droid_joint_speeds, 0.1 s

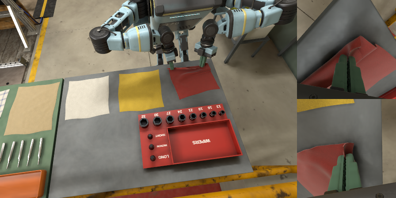R joints 134 41 -95 137 -100 77 6, 407 -103 36, 25 19 -95, -97 0 -25, 2. L joints 144 28 -105 133 -101 78 50, 416 77 34, 34 -3 -94, 79 55 27, 2. Torso joints 277. Base. Camera 930 -270 775, -42 0 -91, 13 99 -6

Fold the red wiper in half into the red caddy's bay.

[-0.10, -0.01, -0.09, 0.16, -0.18, -0.01, 0.19, 1.00, -0.14, 0.00, -0.02, 0.07, -0.15, 0.04, 0.10, 1.00, 0.018, 0.000, 0.000, 0.00]
